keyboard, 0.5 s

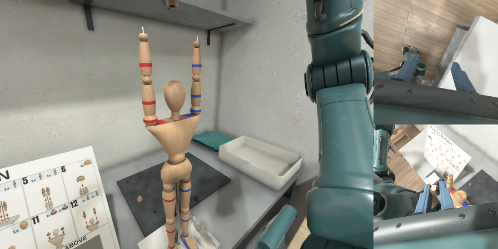R -19 -83 210, -69 72 -11, -16 1 99, 16. L -490 362 -305, -1 100 1, -72 -1 69, 66. Base. Head -40 20. Camera 463, 0 34 94, 100 0 0

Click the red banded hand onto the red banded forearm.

R> a16 f2 w10 x16
